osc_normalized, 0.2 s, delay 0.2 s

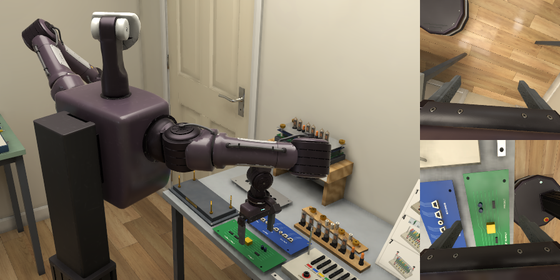R 355 -270 878, 0 -1 -100, -97 25 0, 110. L 343 508 967, 0 0 -100, 0 100 0, 110. Base. Camera -620 -888 1741, 70 58 -42, 64 -76 1

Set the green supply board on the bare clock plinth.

[0.000, 0.003, -0.006, 0.000, 0.000, 0.000, -1.00, 0.002, 0.002, -0.002, 0.000, 0.000, 0.000, -1.00, 0.000, 0.000, 0.000]
